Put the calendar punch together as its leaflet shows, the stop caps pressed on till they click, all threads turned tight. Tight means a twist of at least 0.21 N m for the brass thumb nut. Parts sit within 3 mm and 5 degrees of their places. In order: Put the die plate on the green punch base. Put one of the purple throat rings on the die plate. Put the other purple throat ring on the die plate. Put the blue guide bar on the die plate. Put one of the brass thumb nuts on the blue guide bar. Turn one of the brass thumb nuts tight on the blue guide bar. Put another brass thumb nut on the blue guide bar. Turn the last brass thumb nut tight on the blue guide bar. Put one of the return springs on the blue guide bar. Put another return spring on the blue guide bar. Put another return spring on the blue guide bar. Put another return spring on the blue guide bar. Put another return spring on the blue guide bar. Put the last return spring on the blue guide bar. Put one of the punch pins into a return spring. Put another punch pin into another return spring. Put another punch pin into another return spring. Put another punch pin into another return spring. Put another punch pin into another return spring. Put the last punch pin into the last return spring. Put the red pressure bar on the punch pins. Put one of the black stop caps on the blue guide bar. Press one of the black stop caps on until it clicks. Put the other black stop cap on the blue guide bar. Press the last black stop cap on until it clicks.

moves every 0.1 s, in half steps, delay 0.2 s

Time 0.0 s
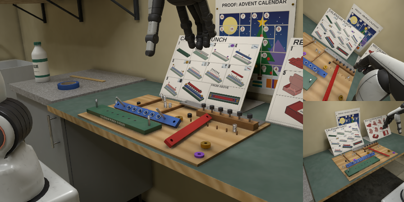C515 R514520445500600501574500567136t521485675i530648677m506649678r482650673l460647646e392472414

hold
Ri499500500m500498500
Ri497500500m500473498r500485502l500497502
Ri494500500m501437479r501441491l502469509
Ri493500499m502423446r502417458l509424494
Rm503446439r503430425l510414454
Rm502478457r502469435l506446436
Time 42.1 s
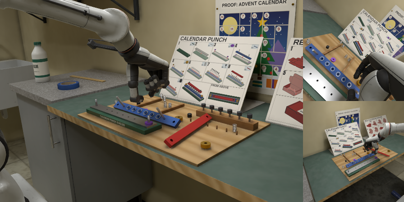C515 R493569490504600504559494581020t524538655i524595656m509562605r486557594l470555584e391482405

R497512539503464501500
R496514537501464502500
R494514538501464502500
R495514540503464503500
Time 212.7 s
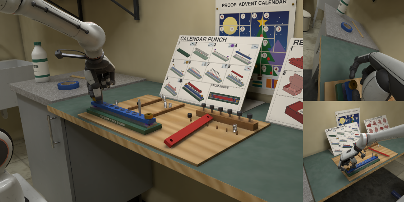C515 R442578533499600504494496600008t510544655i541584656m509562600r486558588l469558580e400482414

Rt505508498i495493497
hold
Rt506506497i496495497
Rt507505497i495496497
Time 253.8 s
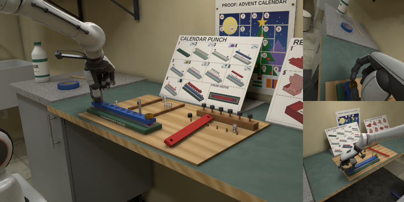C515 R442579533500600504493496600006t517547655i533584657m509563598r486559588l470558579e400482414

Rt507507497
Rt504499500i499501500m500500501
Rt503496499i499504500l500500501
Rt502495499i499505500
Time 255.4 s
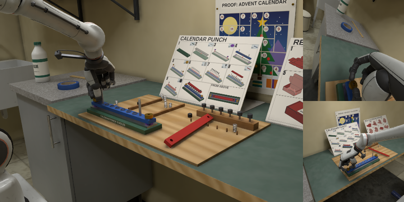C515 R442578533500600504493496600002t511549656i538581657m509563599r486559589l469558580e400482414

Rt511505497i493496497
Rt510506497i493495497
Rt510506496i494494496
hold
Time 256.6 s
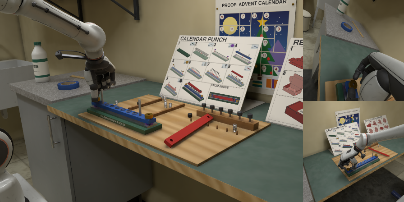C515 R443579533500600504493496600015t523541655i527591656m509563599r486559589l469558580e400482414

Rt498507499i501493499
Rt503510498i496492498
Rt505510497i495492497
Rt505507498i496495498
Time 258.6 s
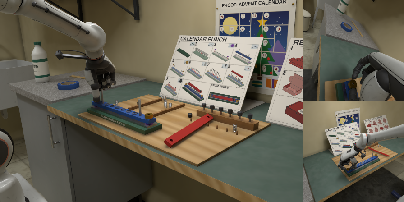C515 R443579533500600504494496600012t514543654i535589656m509563599r486559589l469558580e400482414

Rt501509499i498492498
Rt504510498i495491497
Rt506507498
hold
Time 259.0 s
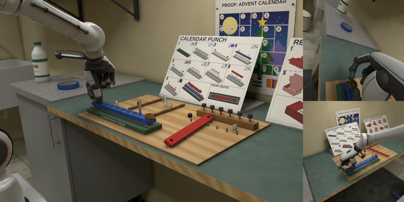C515 R442578533500600504494496600002t511549655i538580656m509563599r486559589l469558580e400482414

Ri496496498
Rt506505498
R503500501t507505498i495496497
Rt507504498i495496497
Rt507504498
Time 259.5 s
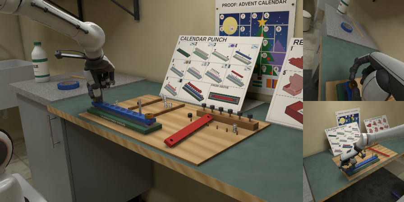C515 R442578532499600504493496600002t512549655i537581657m509563599r486559589l469558580e400482414

Rt508505498i496496497
hold
Rt502498500i498502499
Rt500496500i500505499
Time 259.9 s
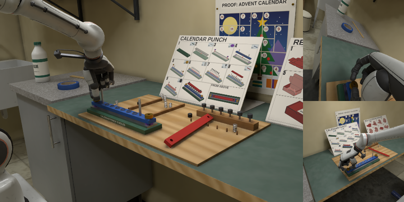C515 R442578533499600504493496600005t516547654i533583657m509563599r486559589l469558580e400482414

Rt499495500i501505499
Rt497497500i503503500
Rt494500500i505500500
R499496498t492503500i507497500
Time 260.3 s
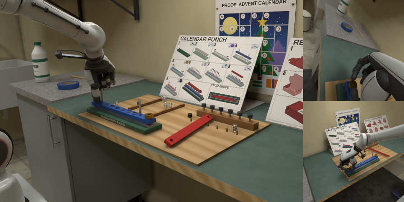C515 R443578533500600504493496600011t517544654i532588656m509563599r486559589l469558580e400482414

Rt493504500i507496500
Rt497505500i504495500
Rt501507499i499494499
Rt504510498i495492498
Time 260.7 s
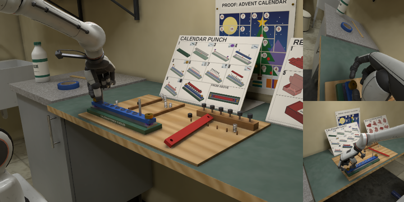C515 R442578533499600504494496600008t510545655i541585656m509563599r486559589l469558580e400482414

Rt504510498i494492498
Rt505507498i496496498
hold
hold
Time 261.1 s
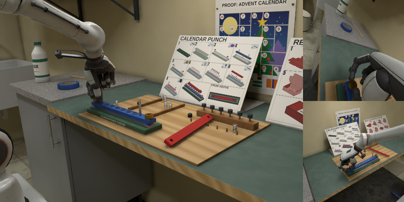C515 R442578533500600504494496600001t511549655i538580656m509563599r486559589l469558580e400482414

Rt506506498
hold
Rt507505498i497496498
Ri496496497
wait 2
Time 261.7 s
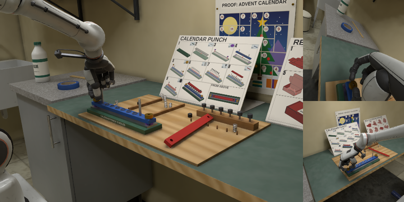C515 R442578533500600504493496600002t513549655i537581657m509563599r486559589l469558580e400482414

Rt499498500i501503500
Rt498496500i503505500
Rt497496500
Rt497498500i503502500
Rt496501500i503499500
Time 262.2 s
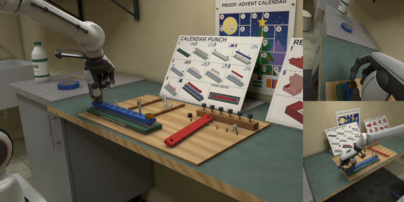C515 R442578533500600504493496600006t513547655i536584656m509563599r486559589l469558580e400482414

Rt496502500i503498500
Rt497503500i502497500
Rt500505499i499496499
Rt503508498i496493498
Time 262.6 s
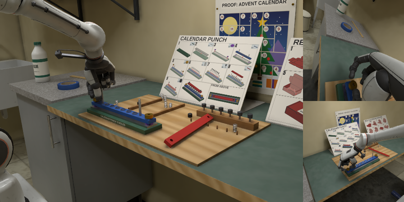C515 R442578533500600504494496600007t510546655i541585657m509563599r486559589l469558580e400482414

Rt505510497i494492497
Rt506507498
R502498499t505506498
Ri497495498
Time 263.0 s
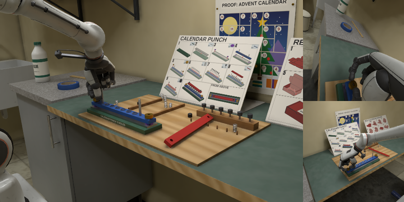C515 R442578533500600504494496600001t511549655i538580656m509563599r486559589l469558580e400482414

hold
Rt505506498i497495497
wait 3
Ri497496497
Rt499500499i500502499
Rt498497499i503504499
Rt497496500i504504500
Rt497497500
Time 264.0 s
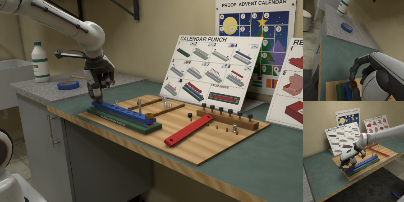C515 R442578533500600504493496600002t512549655i537582657m509563599r486559589l469558580e400482414

Rt497499500i502501500
Rt496500500i501499500
Ri501499500
R501498497t499502500i499497500
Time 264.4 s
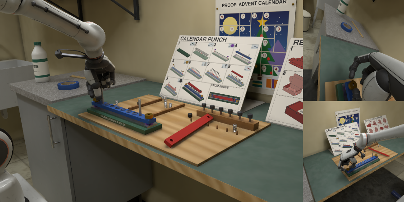C515 R443578533500600504494496600007t510547654i541586656m509563599r486559589l469558580e400482414

Rt502506499i497494499
Rt504509498i494492497
Rt506507498
Ri497495498
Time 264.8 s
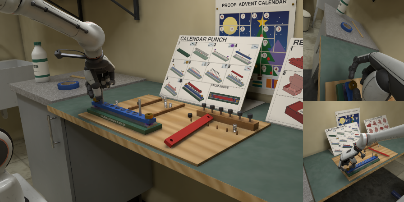C515 R442578533500600504494496600003t510548655i540582656m509563599r486559589l469558580e400482414

Ri497495498
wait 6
Rt503507498
Rt501504498i499498498
Rt498499499i502502499
Rt496497500i503504500
Rt499495500i501506500
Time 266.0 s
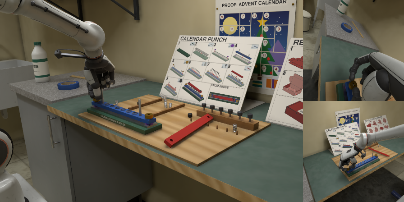C515 R442578533500600504493496600002t512549655i537581656m509563599r486559589l469558580e400482414

Rt505493500i495507500
Rt510493500i489506500
Rt512495500i488504500
Rt499501500i502499500
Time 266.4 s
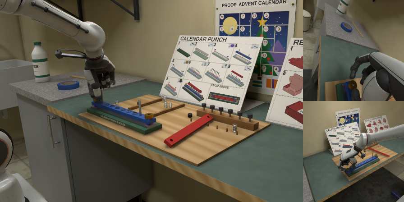C515 R443578533500600504494496600013t516542654i534589656m509563599r486559589l469558580e400482414

Rt500501500i500501500m500499504r500499503l500498503
Rt503500500i495502500m499499506r500498505l501498504
Rt506503500i492500500l501498504
Rt504506500i496496500
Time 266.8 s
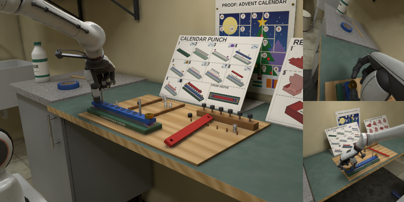C515 R443578533500600504494496600013t519542654i531591656m509563602r486558590l469557582e400482414

Rt502505500
Rt501504500i501495500
Rt500497500i500495500
Ri500499500
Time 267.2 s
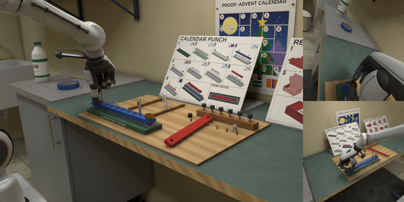C515 R443578533500600504493496600008t524546655i525588656m509562605r486557593l470555585e400482414

Rt500500499i500498499l500500499
Rt501504499i501496498m500500496r500501497l500501497
Rt501506498i501495497m500500495r500500496l501500496
Rr500500496l501501496
Rt501505498i501493497m500500496r500500496l501501496
Rm500500496r499500496l501501496
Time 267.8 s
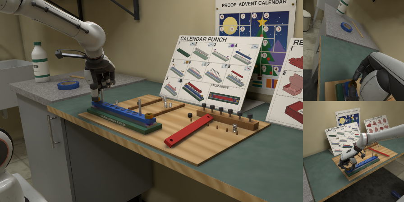C515 R443578533500600504493496600008t524546654i525587657m509562601r486558591l470556582e400482414

Rm500500496r499501496
Rm500500496r500501496l500501497
Rm500500496r500501496l500501497
Rm500500496r500501496l500501497
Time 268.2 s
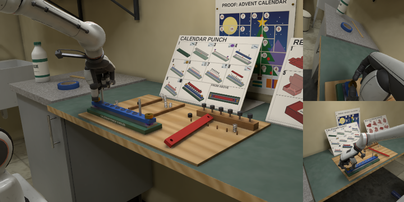C515 R443578533500600504493496600008t524546654i525587657m509562596r486557585l470557577e400482414

Rm500501496l500501497
Rr499502498
Rm500502498r499502498
hold
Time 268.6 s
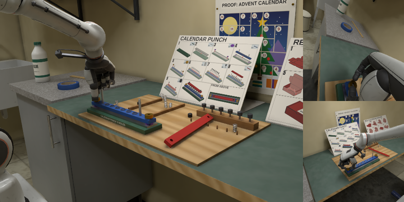C515 R443578533500600504493496600008t524546654i525587657m509563591r486558581l469558574e400482414

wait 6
Ri501495498m500500501r500500501l500500501
Rt500497500i500503500m500500503r500499502l500499502
Rt499495500i501505500m500499504r500499503l501499503
Rt494496500i505504500m500499504r500499503l501499503
Rt489500500i511500500m500500503r500500503l501500503
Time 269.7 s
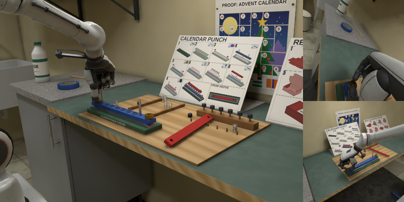C515 R443578533500600504493496600012t524544654i526589657m509564592r486559582l469558574e400482414

Rt485505500i514495500m500500503r500500503
Rt487507500i511493500l501500502
Rt494508500i504493500m500500502
Rt501509499i498492499r500499501
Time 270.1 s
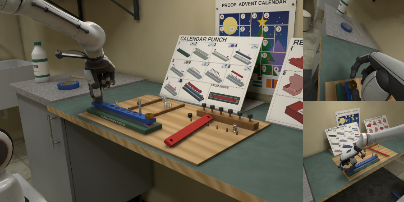C515 R443578533500600504493496600010t511545654i539588657m509564596r486559585l469558577e400482414

Rt505511497i495491497m500500501r500499501l500500501
Rt505508498i495494498m500500501r500500501
Rt505507498r500500501
Rt506506497i496497498m500500501
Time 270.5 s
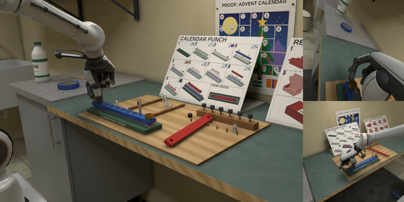C515 R442578532500600504494496600000t510550655i539580656m509564597r486558587l469558579e400482413

Rt508505497i495497497r500500501
Rt510504497i494498497l501500501
Rt511504497i494498497
Rt510505497i493497497
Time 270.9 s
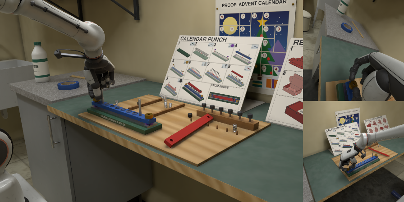C515 R442578532499600504493496600003t514549655i535583657m509564598r486558588l469558579e400482413

Rt509505497i494496497m500500501
Rt508506497i495496497
Rt504499500i496503500
Rt503497499i498505500
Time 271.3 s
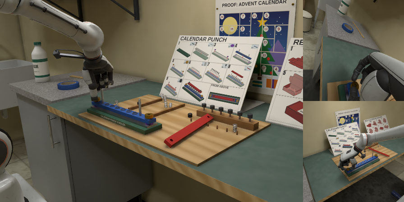C515 R441578533499600503493496600006t521547655i528585657m509564599r486558588l470558580e400482413

Rt500494500i499507501
Rt496495500i502505501
Rt491499500i509501500
Rt486504500i513496500
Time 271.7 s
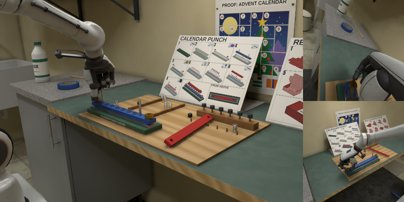C515 R443578533500600504493496600013t524543654i526591657m509564599r486558588l470558580e400482414

Rt486507500i513493500
Rt492508500i507493500
Rt499508499i501493498
Rt503510498i495492498
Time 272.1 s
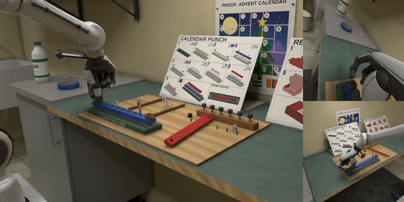C515 R443578533499600504494496600008t510546655i541586657m509564599r486558588l470558580e400482414

Rt504510497i494492497
Rt505507498i496495499
Rt506506497i496497498
Rt508505497i496497498
